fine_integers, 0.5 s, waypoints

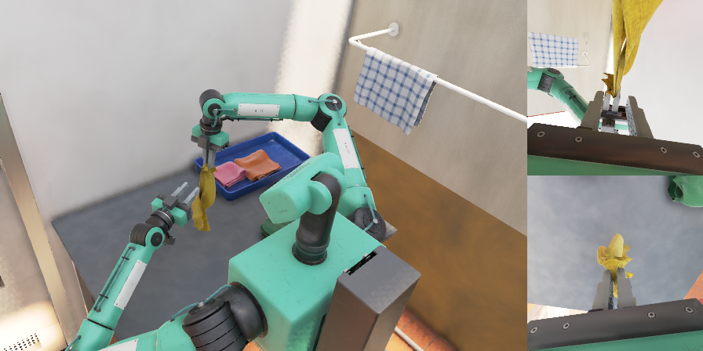R 571 -92 292, -3 8 -100, -94 -35 0, 7. L 537 0 252, 34 -93 16, 94 35 3, 32. Base. Camera -314 552 1100, 55 -57 -61, -66 -74 9
57124,-9206,29209,-25362,17659,1160,681,53734,25,25187,8713,12040,-9789,3160,0,0,0

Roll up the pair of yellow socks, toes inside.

57113,-9218,29273,-25305,17639,1210,618,53768,7,25141,8635,12104,-9891,3160,10,13,1
